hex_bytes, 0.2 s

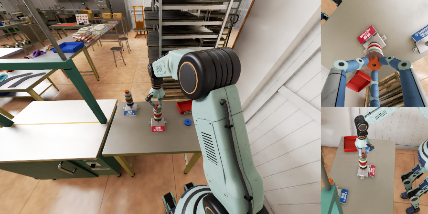R -22 515 516, 0 100 0, -42 0 91, 31, tips 0 -24 144, 20 10 145, -20 13 145. Base. Camera 718, 0 72 69, 100 0 0

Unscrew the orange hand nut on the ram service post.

8017FF7FB81780AD00CB7800800800800800800800800800800800800
